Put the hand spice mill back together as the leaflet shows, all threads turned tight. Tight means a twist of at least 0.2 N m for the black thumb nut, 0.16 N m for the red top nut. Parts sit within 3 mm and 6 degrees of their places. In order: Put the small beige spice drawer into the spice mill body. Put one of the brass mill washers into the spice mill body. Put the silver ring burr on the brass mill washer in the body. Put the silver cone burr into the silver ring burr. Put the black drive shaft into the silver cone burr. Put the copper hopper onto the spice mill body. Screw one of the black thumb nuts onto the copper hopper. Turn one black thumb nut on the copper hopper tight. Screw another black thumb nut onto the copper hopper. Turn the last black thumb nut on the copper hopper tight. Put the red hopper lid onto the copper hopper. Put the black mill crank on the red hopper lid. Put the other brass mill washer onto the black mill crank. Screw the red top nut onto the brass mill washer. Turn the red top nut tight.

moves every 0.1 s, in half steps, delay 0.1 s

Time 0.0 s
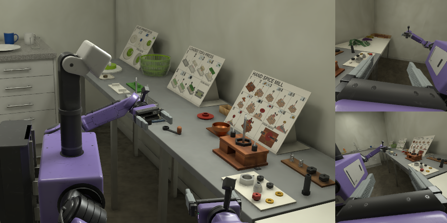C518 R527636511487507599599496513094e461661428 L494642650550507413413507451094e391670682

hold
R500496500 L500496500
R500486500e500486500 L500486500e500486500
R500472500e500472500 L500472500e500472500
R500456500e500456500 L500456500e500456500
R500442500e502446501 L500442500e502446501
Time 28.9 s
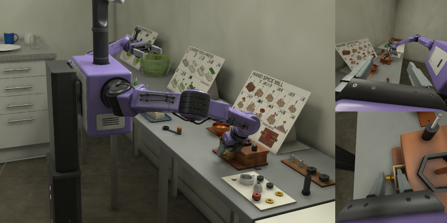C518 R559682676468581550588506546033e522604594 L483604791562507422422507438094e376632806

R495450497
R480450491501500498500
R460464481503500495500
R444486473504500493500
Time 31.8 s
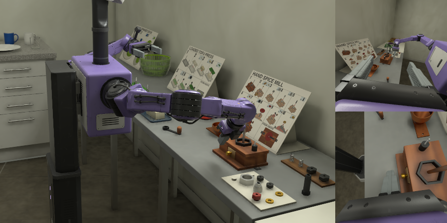C518 R556667673475581553590499544000e514601585 L483604791562507422422507438094e376632806

R552494414507558504540
R565500394510572503540
R575502379512580502540
R580502370513586500512
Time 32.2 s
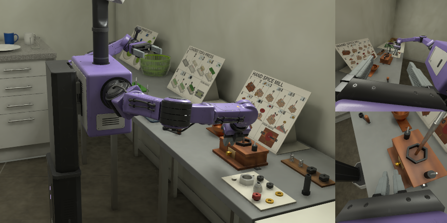C518 R563665661489578561598500518031e505606576 L483604791562507422422507438094e376632806

R583502365513588498500
R585502362511588497500
R584502359512590495500
R585502357510590494500
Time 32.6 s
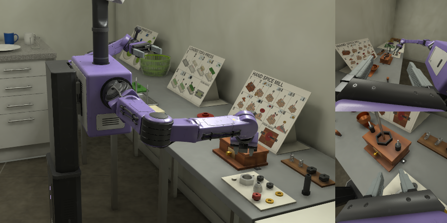C518 R576665641519574565596500471043e491617567 L483604791562507422422507438094e376632806

R583502356511588492500
R577502364509582491500
R570502376506574492500
R560510400504562493500
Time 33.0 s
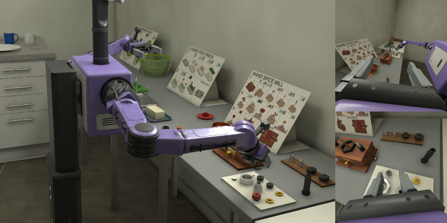C518 R589666619550569553572501431043e482624564 L483604791562507422422507438094e376632806

R551520425503548495500
R540532454500532496500
R531538476500520496500
R521536491
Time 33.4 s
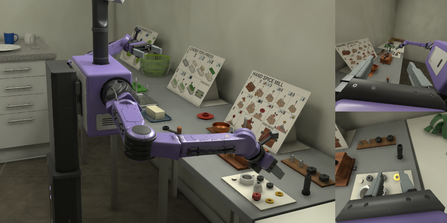C518 R597668605565566537549501413043e480625564 L483604791562507422422507438094e376632806

R513526498
R506514501
hold
R502502501
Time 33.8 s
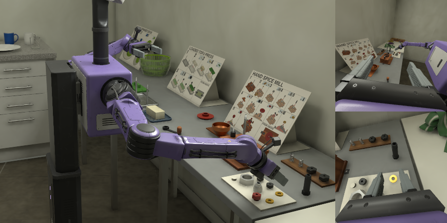C518 R600673604567565534545500411043e483624565 L483604791562507422422507438094e376632806

hold
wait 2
R504508502
R507520504
R512538507
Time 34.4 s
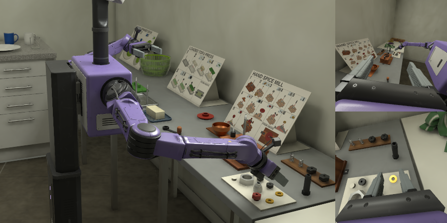C518 R600673604568565534545500411043e483624565 L483604791562507422422507438094e376632806

R516552508
R512554507
R510548503
R504536502
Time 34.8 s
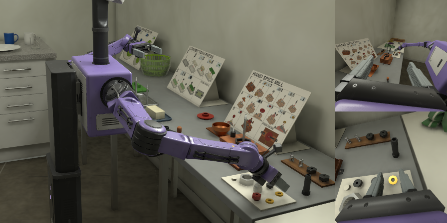C518 R603680605567565534545500411043e487621566 L483604791562507422422507438094e376632806

R500524500
hold
hold
R500502500
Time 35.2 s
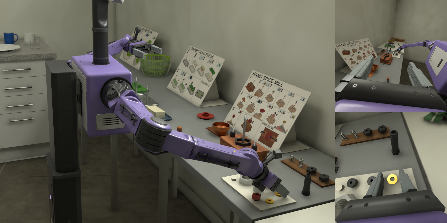C518 R603685605568565534545500411043e490619567 L483604791562507422422507438094e376632806

R500502500499500502460
R500502500499500502460
R500502500499500502466
R500502500500500500500
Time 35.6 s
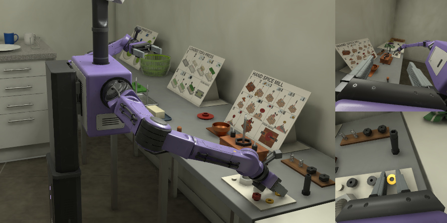C518 R603685605567566534545500411026e490619567 L483604791562507422422507438094e376632806

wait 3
R500490500
R500474500
R500448509
R495426522
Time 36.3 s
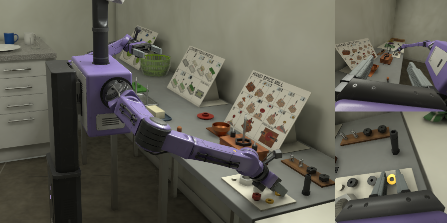C518 R603684605567566534545500411026e489620567 L483604791562507422422507438094e376632806

R486418552
R480420580
R475422607500502500500
R472426621
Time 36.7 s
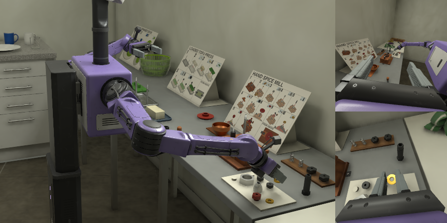C518 R601673611567566534545500411026e486621566 L483604791562507422422507438094e376632806

R470424629
R469426631
R466426632500502500500
R466428632
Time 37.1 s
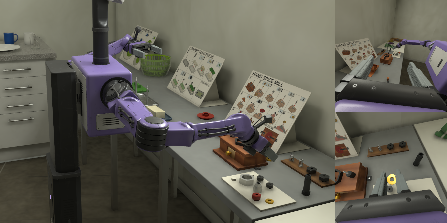C518 R597661630568566533544500410026e490618567 L483604791562507422422507438094e376632806

R466426632
R469426631
R467426630
R467426630e565426557
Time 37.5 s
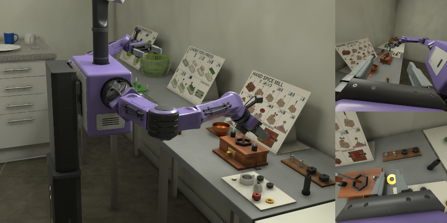C518 R592649651568566532543500410026e498609571 L483604791562507422422507438094e376632806

R467426630e565426566
R469430626500502500500
R472442612
R475458593
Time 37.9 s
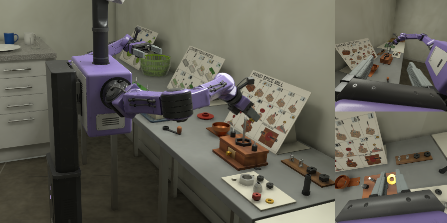C518 R587638671568566532543500410026e508597580 L483604791562507422422507438094e376632806

R483484566
R489508542
R494520520
R498522508
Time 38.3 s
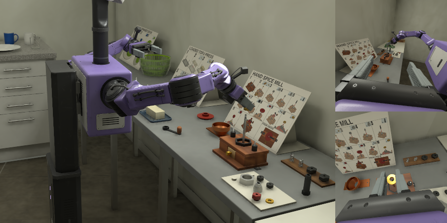C518 R584634684568566531542499409026e514590589 L483604791562507422422507438094e376632806

hold
hold
hold
hold
